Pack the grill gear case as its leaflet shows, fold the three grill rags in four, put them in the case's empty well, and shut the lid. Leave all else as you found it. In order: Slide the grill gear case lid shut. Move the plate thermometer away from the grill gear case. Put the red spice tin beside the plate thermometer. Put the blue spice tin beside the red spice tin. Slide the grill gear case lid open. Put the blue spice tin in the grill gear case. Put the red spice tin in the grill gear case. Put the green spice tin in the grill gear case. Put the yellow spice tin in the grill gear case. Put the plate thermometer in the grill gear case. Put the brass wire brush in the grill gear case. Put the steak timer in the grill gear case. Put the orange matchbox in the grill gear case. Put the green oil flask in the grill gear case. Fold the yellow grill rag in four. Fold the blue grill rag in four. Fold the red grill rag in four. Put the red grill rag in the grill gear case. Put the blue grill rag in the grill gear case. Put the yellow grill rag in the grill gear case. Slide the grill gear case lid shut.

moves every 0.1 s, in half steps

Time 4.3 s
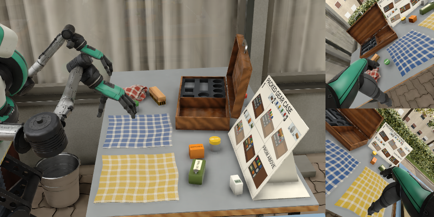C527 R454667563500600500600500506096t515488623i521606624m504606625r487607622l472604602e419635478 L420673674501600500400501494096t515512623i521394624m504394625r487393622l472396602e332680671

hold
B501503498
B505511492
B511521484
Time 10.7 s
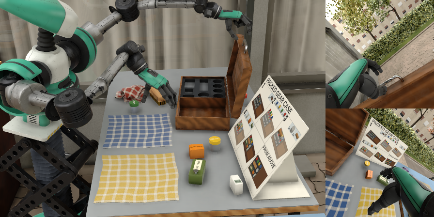C527 R491667584500600500596500471096t515488623i521606624m504606625r487607622l472604602e429636517 L582632676545589495411545509041t515481624i523425625m506425625r490460566l479461559e457606701

hold
hold
L507512498t500498500i500502500m500502500
L513526499t501494500r500500499
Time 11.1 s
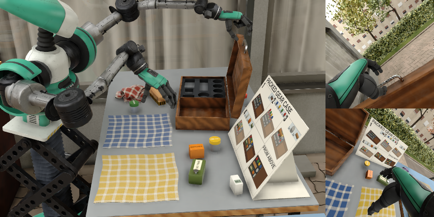C527 R490667584500600500596500471096t515488623i521606624m504606625r487607622l472604602e429636516 L582634676545589495411545509040t515480624i523426625m506426625r490460566l479461559e457607701

L520538499t500498500r499500500
L522540499t500496500i500504500m500504500r499500500
L520536499t500497500m500504500r500500501
L513526499501500498500i500504500m500504500r501500500
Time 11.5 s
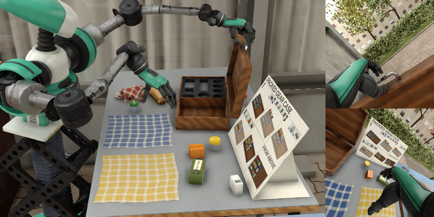C527 R491667584500600500596500471096t515488623i521606624m504606625r487607622l472604602e429636516 L586642675545589495411545509031t515476624i523430625m506430625r490460566l478461559e460611699

L507514498t500494499r500500499
Lt501486497i500507499m500506498r500500497l500500498
Lt499500500i501500500m500501500r499500500l500501500
Lt500495499i500504499m500504499r500500499l501500499
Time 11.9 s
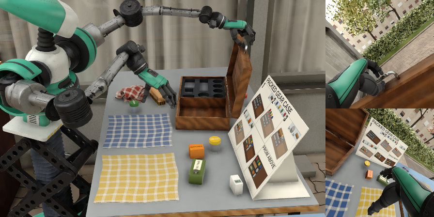C527 R490667584500600500596500471096t515488623i521606624m504606625r487607622l472604602e429636516 L587643675546589496412546509020t516468623i524433625m506434624r490460565l478461559e461612698

Lt499505502i500500501m500500502r500500502l501500501
Lt500500501i500503501m500503501
Lt500500501i500502501m500503501l500500501
Lt500497501i500505500m500505500
Lt500496501i500506500m500505500
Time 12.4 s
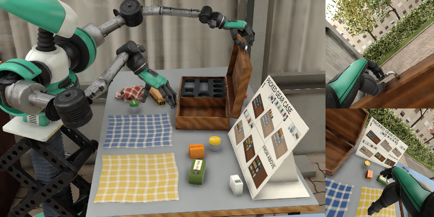C527 R490667584500600500596500471096t515488623i521606624m504606625r487607622l472604602e429636516 L587643675546589496412546509017t515469624i524437626m506438625r490460566l479461559e461611698

Lt500496500i500506500m500505500
Lt500494500i500506500m500505500
Lt500494500i500506500m500505500
Lt500495500i500506500m500505500
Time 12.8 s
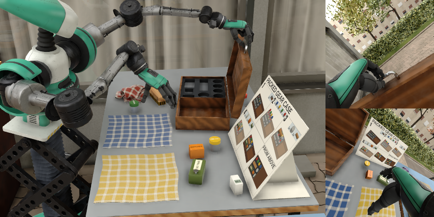C527 R490667584500600500596500471096t515488623i521606624m504606625r487607622l472604602e429636516 L587643675545589496412546509005t515464625i524444626m506444625r490460566l479461560e461611698

Lt500500499i500506500m500505500
Lt500495498i500502499m500501499r500500499
L500498500t501488496i499504498m500503498r500499498l500500498
Lt502480493i498507496m500505496r500500497
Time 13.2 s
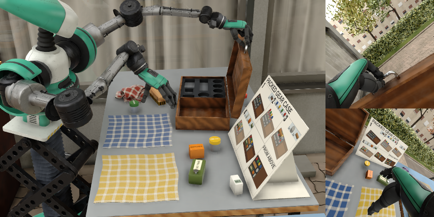C527 R491667584500600500596500471096t515488623i521606624m504606625r487607622l472604602e429636516 L587643675546589496412546509000t515463625i524449626m506448625r490460566l479461559e461611698

Lt502476491i498508495m499507496r500500497l501500497
Lt502477491r500500497
Lt502477491i497509495m500505498r500500497l501499498
Li498508496m500505498r500500497l501499498
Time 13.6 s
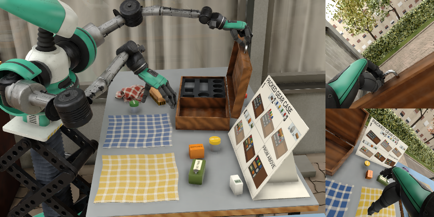C527 R490667584500600500596500471096t515488623i521606624m504606625r487607622l472604602e429636516 L587644675545589496411545509000t515459624i523450624m505452622r490460562l479460556e461612698

Lt502480492r500500497l500500498
L498490499498498499500l500500498
L494490500i497507497r500499497l500500498
L487488500t501480492l500499498
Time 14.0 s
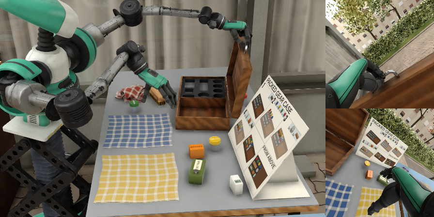C527 R491667584499600500596501471096t515488623i521606624m504606625r487607622l472604602e429636516 L587644675545589496411545508000t516458624i524450624m506452623r490460559l479460553e461611699

L480486501t501481492r500499498l500499498
L472484500i498509496r500499498
L467484503l500499499
L463484503r499499499l500499499
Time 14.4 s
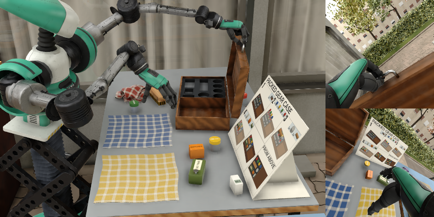C527 R491667584499600500596501471096t515488623i521606624m504606625r487607622l472604602e429636516 L582643676545589496411546508000t515458624i523449625m506452623r490459557l478459552e457608702

L459484502r499498499
L452484502
L447486504
L441482504i498508497
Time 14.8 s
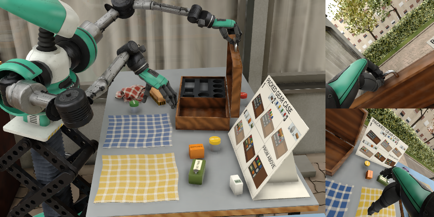C527 R491667584499600500596501471096t515488623i521606624m504606625r487607622l472604602e429636516 L574642677546589496412546508000t515459624i523450625m506452623r490457556l478458551e450604708

L437484504e455484537
L435488504t501480492
L430496504
L428500505
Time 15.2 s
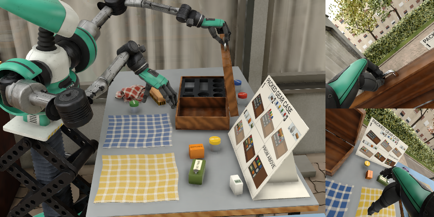C527 R491667584499600500596501471096t515488623i521606624m504606625r487607622l472604602e429635516 L562642678546589496412546508000t515459624i524449625m506452623r490457556l478458551e440602716

L425504507
L425508507
L423514506
L423518506
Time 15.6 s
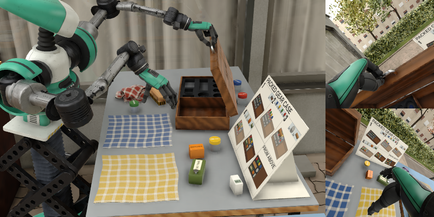C527 R491667584499600500596501471096t515488623i521606624m504606625r487607622l472604602e429635516 L548645679546589496412546508000t515458624i524449625m506452623r490457556l478458551e430610727

L423522506m500505497e453558542
L426526505501502503500t500481492e448532530
L428532504t500481492i497510496e445498516
L430536504e442474506
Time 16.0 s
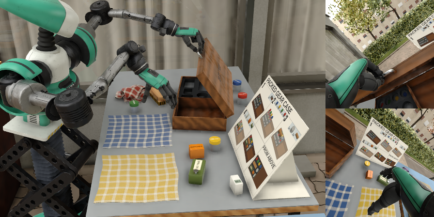C527 R491667585499600500596501471096t515488623i521606624m504606625r487607622l472604602e429635516 L534652681546589495412546509000t515457624i524449625m506451623r490457556l478458551e420618734

L432542505e444470503
L437544504e451476501
L441548504e457486501
L446552502e465496502
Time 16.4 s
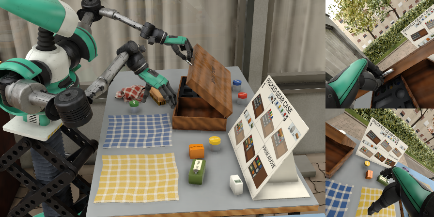C527 R491667584499600500596501471096t515488623i521606624m504606625r487607622l472604602e429635516 L522662682546589495412546509000t515457624i523449625m506451623r490457556l478458551e410614735

L452554502e473504503
L457554501e480508503
L461556501e486512503
L466556500e492516504
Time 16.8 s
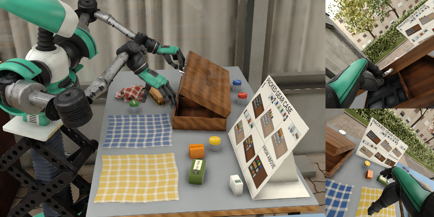C527 R491667584499600500596501471096t515488623i521606624m504606625r487607622l472604602e429635516 L513674683545589495411546508000t515457624i523449625m506452623r490457556l478458551e405616736

L470554500t502481492i498508497e496520505
L475554499e500518504
L479552499e508518503
L484548498e510518502
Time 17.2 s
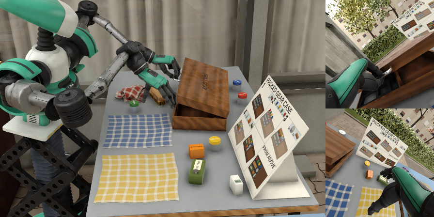C527 R490667584500600500596501471096t515488623i521606624m504606625r487607622l472604602e429635516 L508685683545589495411546508000t515456624i523448625m506452623r490457556l478458551e404620737

L487544500e512518502
L489542500e512518502
L493534502e513516500
L494530500e513514499
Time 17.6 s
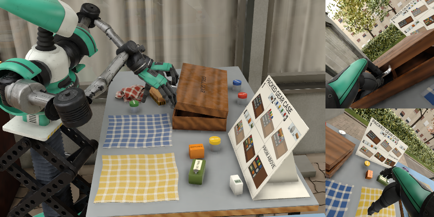C527 R490667584500600500596500471096t515488623i521606624m504606625r487607622l472604602e429635516 L506693683545589495411545509000t516456623i523449625m506452623r490457556l478458551e406623738

L496526500e511510500
L497520501e511510500
L498512499e509510499
L500508500e507508498
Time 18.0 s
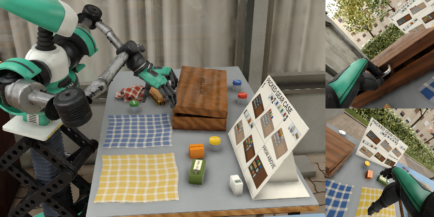C527 R490667584500600500596500471096t515488623i521606624m504606625r487607622l472604602e429635517 L505698683545589495411546509000t515456623i523449625m506452623r490457556l478458551e407625738

L500506500e505506498
Le503500499
L500498500t502481492
Li498510496
